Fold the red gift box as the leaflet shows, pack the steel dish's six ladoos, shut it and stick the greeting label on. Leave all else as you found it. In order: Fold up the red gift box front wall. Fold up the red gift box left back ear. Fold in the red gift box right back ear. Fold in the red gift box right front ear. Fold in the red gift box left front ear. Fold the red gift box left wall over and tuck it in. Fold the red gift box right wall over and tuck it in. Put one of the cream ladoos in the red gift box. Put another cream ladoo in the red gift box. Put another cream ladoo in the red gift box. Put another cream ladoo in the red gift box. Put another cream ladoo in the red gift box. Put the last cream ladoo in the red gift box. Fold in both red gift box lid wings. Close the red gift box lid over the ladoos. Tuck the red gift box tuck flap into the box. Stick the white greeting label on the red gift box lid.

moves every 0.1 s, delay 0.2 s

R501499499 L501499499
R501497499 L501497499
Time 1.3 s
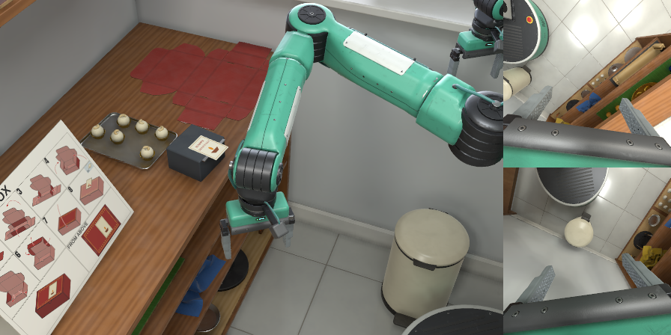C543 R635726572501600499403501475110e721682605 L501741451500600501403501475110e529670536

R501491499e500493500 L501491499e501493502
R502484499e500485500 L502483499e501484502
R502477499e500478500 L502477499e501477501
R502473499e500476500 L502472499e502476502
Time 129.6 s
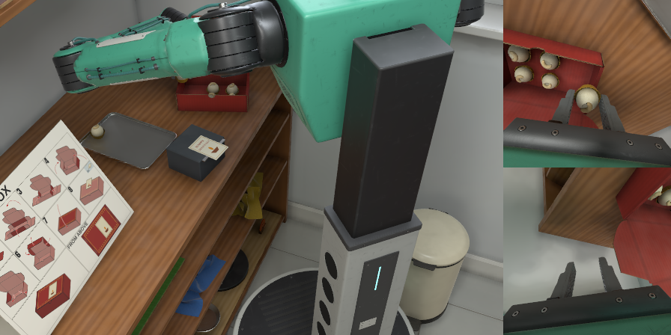C543 R518756660464566566411497455038e623685644 L448767639500596527400500498040e405694543

L506539512
L501536506
L500528502
L500517500
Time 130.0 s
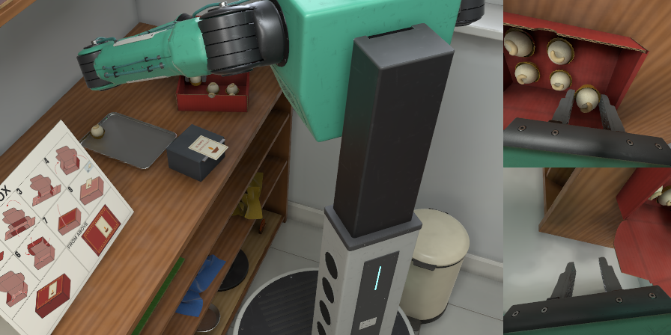C543 R519756660464566566411496455038e623685644 L455781648501596527400500503040e416703553

L500507499
hold
hold
hold
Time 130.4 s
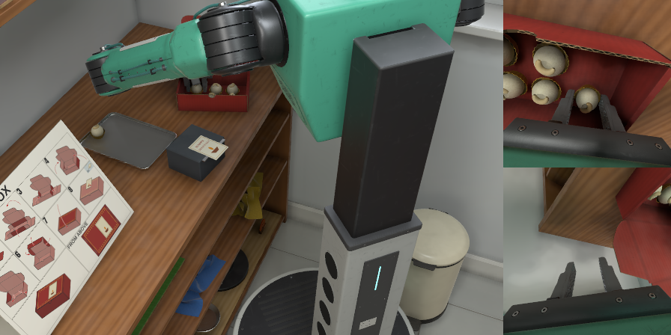C543 R519755660464566566411496455038e623685644 L455788649501596528400500503041e417705553

L500483495500500500512e493491499
L499466489e485483494
L494455483e479479487
L488456477e477479481
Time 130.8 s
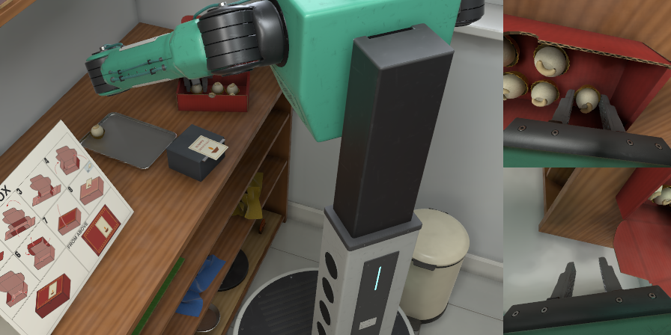C543 R519756660464566566411496455038e623685644 L455786648501596528400500503040e416704553

L474470471
L461485467
L455498465
L454502466
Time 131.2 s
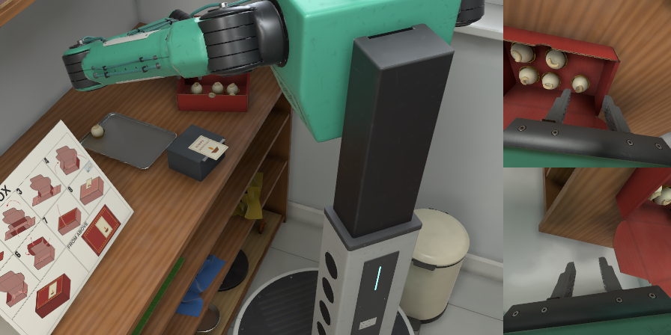C543 R519756660464566566411496455038e623685644 L449769639500596528400500503052e406695543

L454503466
L455503466e486484465
L455502466
L455502466
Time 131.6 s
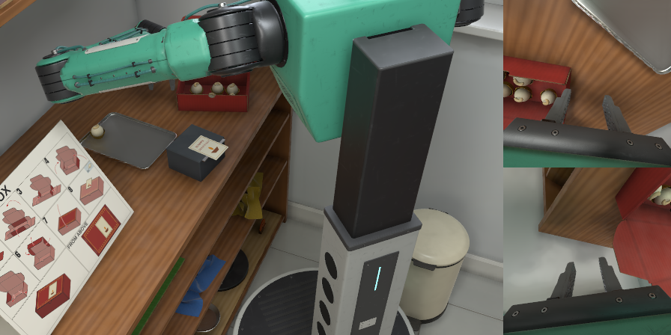C543 R518756660464566566411497455038e623685644 L430770625501596528400500503052e398690526

L455503466
L455503466
L455503467
L456503467
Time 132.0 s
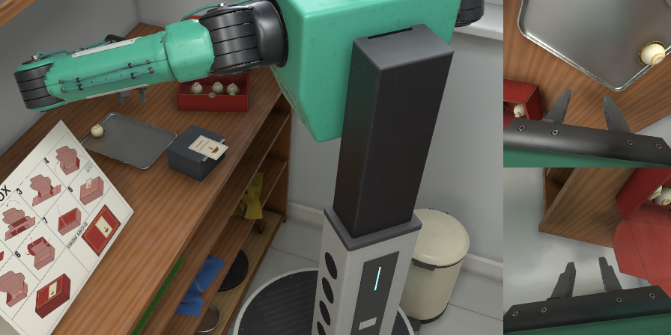C543 R518756660464566566411497455038e623685644 L410771611501596528400500503052e393683510

L461502470
L468501475
L482500486
hold
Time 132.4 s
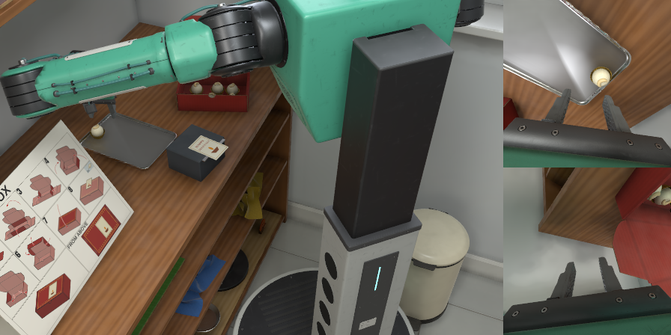C543 R518755660464566566411497455038e623685644 L391773597501596528400500503052e392678498

L501499499
hold
L501500499
L502508501
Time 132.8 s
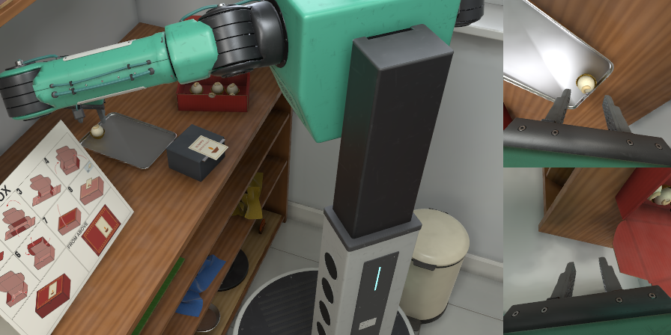C543 R518756660464566566411497455038e623685644 L386774594501596528400500503052e392676496

L503517503e501509513
L503522505
L502521506500500500500
L502520504
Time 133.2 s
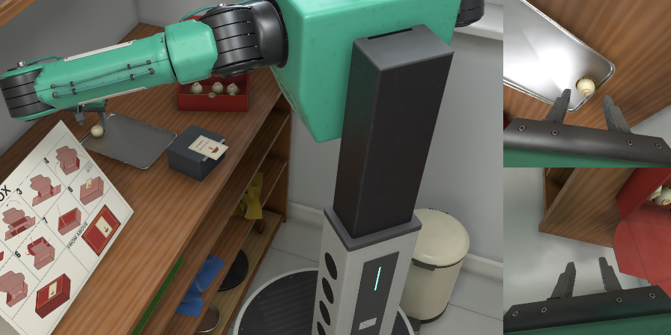C543 R518755660464566566411497455038e623685644 L386778594501596528400500503052e392678498

L502517504
L501510502
hold
hold
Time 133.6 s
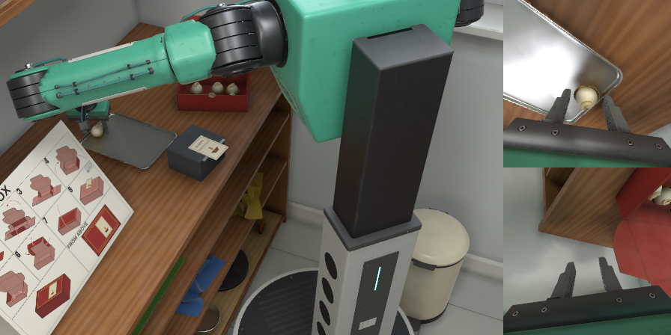C543 R518756660464566566411497455038e623685644 L387787597501596528400500503052e393684503

hold
L501499499500500500497
hold
hold
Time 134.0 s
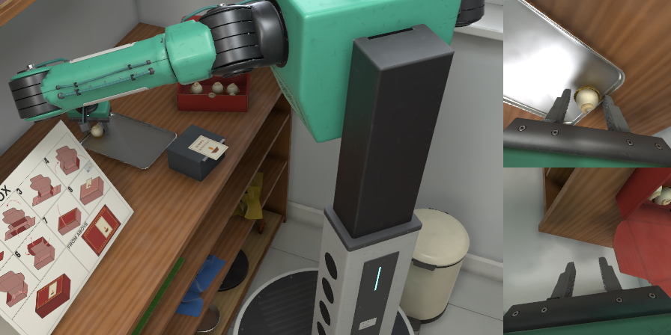C543 R518756660464566566411497455038e623685644 L387787597501596528400500503052e393684503

L501500500500500500497
hold
L501499500500500500497
hold
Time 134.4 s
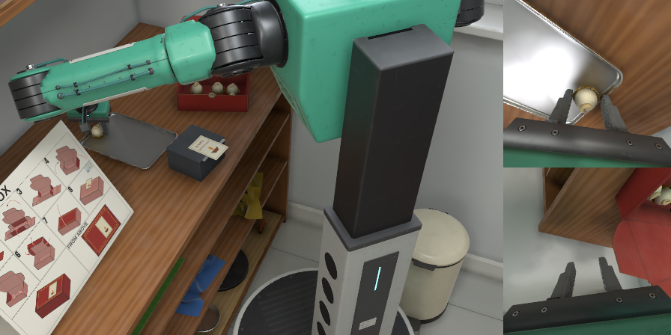C543 R518755660464566566411497455038e623685644 L387787597501596528400500503046e393684503

L502500499500500500497
hold
hold
L502497499
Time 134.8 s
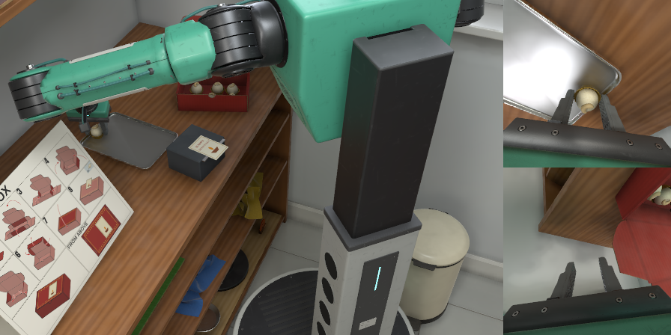C543 R518756660464566566411497455038e623685644 L386787597500596528400499503041e393684503

L502484500
L503468501500500499497
L509457504500500500496
L518457509500500500509
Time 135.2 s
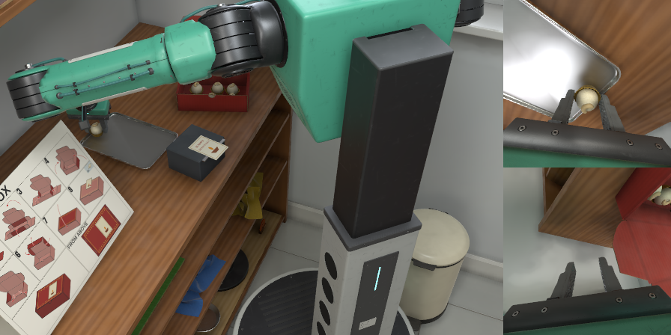C543 R518756660464566566411497455038e623685644 L387783597501596528400500503040e393683502

L530470518500500500509
L540486525e501506520
L546494528e502509528
L547496528
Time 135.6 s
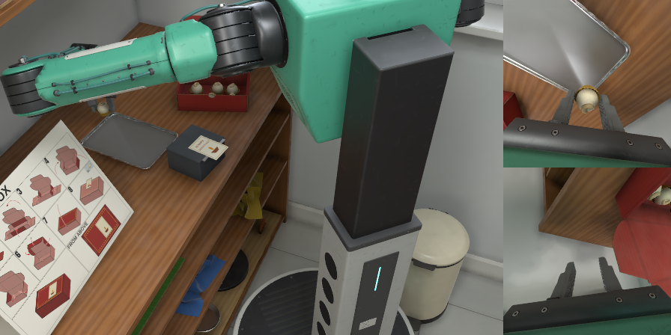C543 R519755660464566566411497455038e623685644 L396769602501596528400500503040e392678500

L548496528
L548497527
L546496527
L547496528
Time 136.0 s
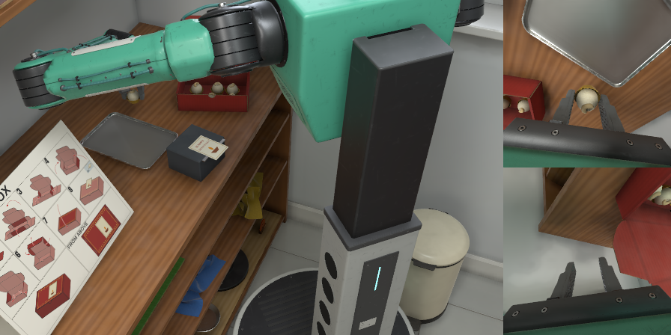C543 R518756660464566566411497455038e623685644 L415768615501596527400500503040e393683512

L547496528e513514539
L547497527e515513540
L547497527e517513540
L546500526e520514540
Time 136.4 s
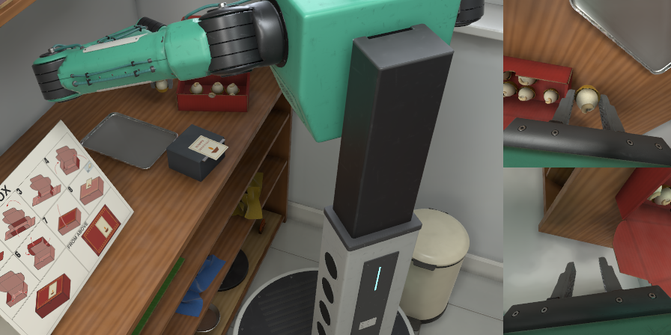C543 R518756660464566566411497455038e623685644 L435767627501596527400500503040e397689527

L538513520
L528528511
L516538502
L505539496
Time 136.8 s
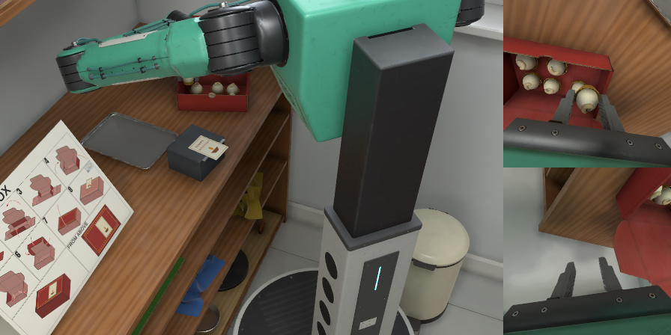C543 R519756660464566566411496455038e623685644 L454772637501596527400500503040e407697543

L500534494
L500524496
L501512499
hold
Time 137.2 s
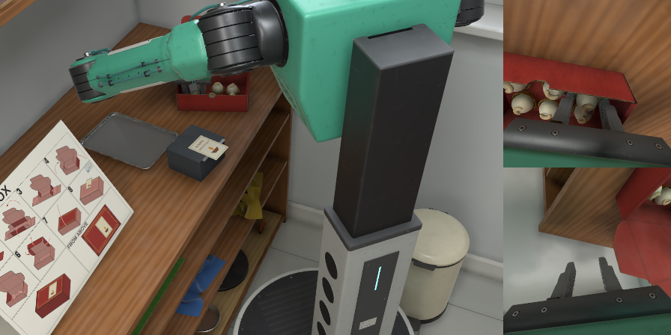C543 R518755660464566566411497455038e623685644 L455786636501596527400500503040e410703543

L500500499
L500500499
L500498499500500500512
L500486495e495492500
L500470491e489485496
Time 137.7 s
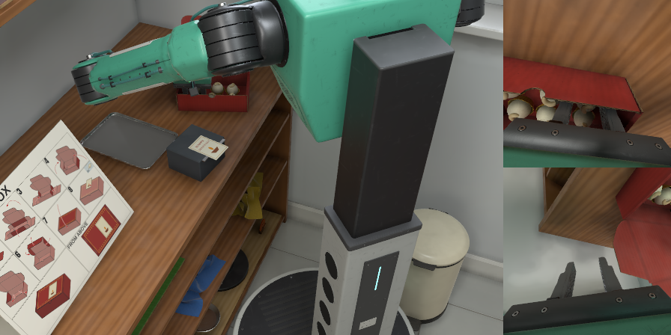C543 R519756660464566566411496455038e623685644 L455788636501596528400500503040e411705543

L500457488e486481492
L499453487501501500500e485480490
L492458494503505499500
L484469501505509498500
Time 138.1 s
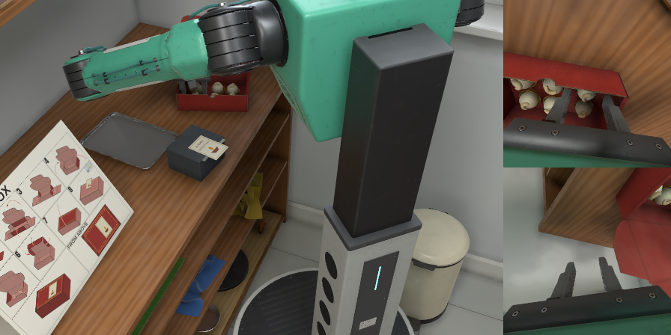C543 R518756660464566566411496455038e623685644 L455777633501596528400500503052e407699541

L479481509508513497500
L476488513509514496500
L476492514509515496500
L476492514509515496500
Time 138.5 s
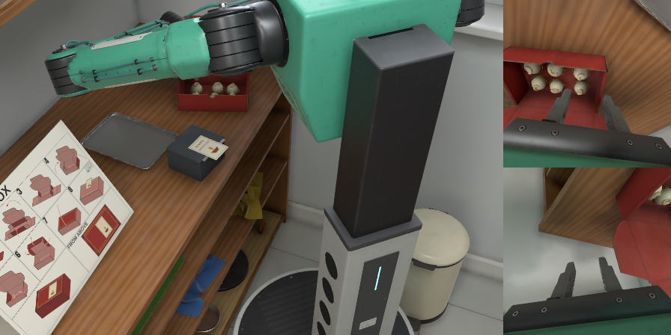C543 R519756660464566566411496455038e623685644 L449764633507594534401502515052e401692534

L477492514510515496500
L476492513510514496500
L476492513510515496500
L476491513510515496500
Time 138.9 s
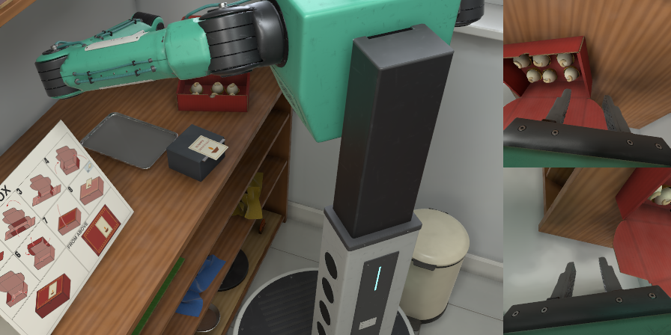C543 R518756660464566566411497455038e623685644 L438760639521588543407504537052e398689529

L477491514510515496500
L478491518510513496500
L482491531510505495500
L487492543510497494500e515514529
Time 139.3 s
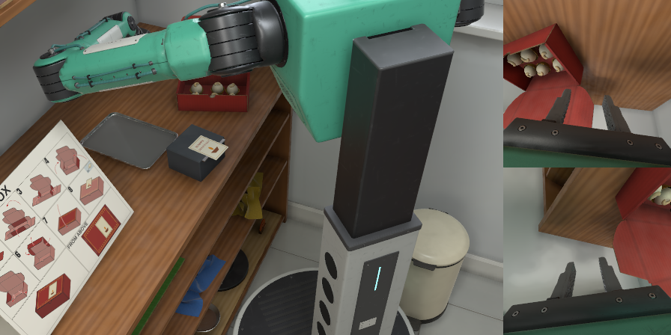C543 R518755660464566566411497455038e623685644 L426757646538578550419503558052e399691529

L493494544508493494500e516512531
L497494538506491495500e515510526
L500496522504494497500e510506516
Le505503507
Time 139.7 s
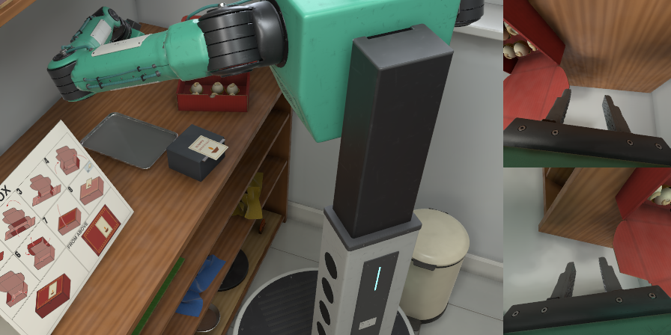C543 R518756660464566566411497455038e623685644 L420755661543568559418502557052e403695537

L501498499
hold
hold
hold
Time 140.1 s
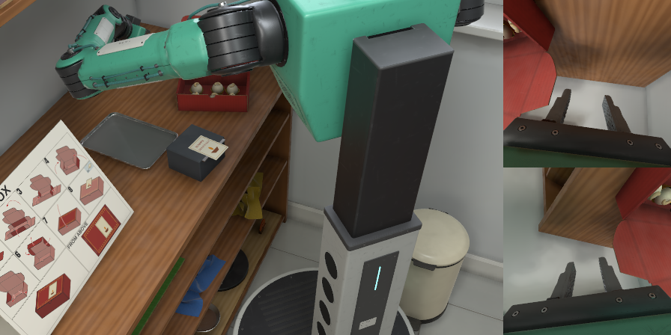C543 R518755660464566566411497455038e623685644 L420754667542565564415503553052e405697540

hold
L502499499
hold
hold
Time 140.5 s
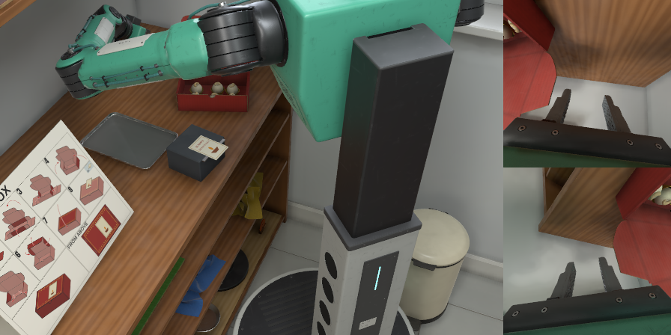C543 R518756660464566566411497455038e623685644 L420754667541565564415503553052e405697540

hold
R496499500 L507498500499500500486
R491499501499500500500 L513498500
R489500501 L516498500498500500500
R490500500 L514499498498499501500
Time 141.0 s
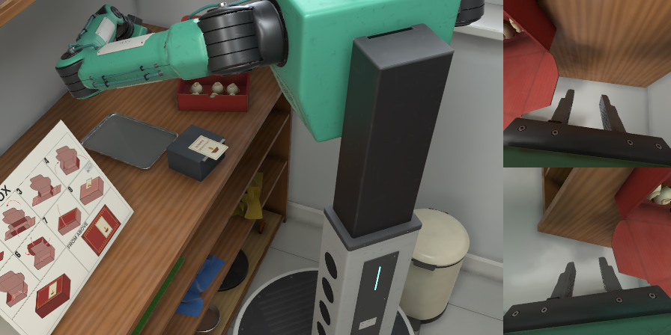C543 R517756660464566566411496455038e622685644 L422754667542565563415503553038e405697541

R493499491500504500500 L510498492499495501500
R497499482499509500500 L505500482499491501500
R498500477500512499500e476512498 L502499477500489501500
R496500478500512499500e474511498 L503499477500488501500
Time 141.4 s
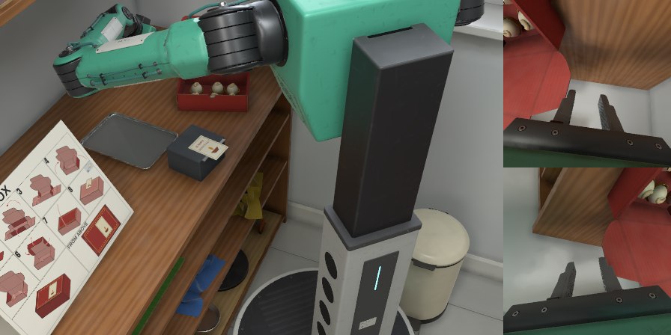C543 R513756657469567567408496461038e615688644 L426754664536568564411504546037e403695537

R493500482500511499500 L506500481500489501500
R491500486500510500500 L510501486500490500500
R491501489500509500500 L513501488500491500500
R491503490500509500500 L514502489500491501500e499501494
